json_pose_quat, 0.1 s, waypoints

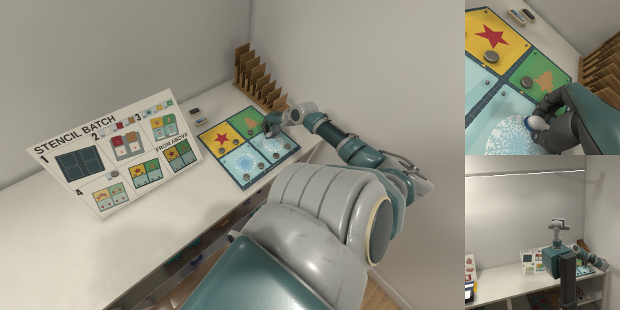R 323 -571 22, 0 -1 -100, 98 -19 0, 14, tips 14 28 124, 26 58 126, 5 57 125, -10 43 56, -22 42 51. Base. Head -49 57. Camera 95 -59 672, 36 -41 -84, -76 -66 0
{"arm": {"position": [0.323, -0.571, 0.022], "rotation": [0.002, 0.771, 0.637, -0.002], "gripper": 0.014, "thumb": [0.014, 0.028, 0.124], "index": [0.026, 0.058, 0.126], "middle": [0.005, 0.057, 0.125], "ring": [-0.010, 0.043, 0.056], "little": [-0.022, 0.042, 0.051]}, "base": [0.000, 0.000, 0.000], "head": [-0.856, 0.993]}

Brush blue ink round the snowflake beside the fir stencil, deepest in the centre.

{"arm": {"position": [0.323, -0.570, 0.023], "rotation": [0.004, 0.774, 0.633, 0.000], "gripper": 0.001, "thumb": [0.022, 0.053, 0.116], "index": [0.021, 0.040, 0.119], "middle": [0.005, 0.052, 0.122], "ring": [-0.011, 0.044, 0.056], "little": [-0.021, 0.041, 0.052]}, "head": [-0.865, 0.993]}
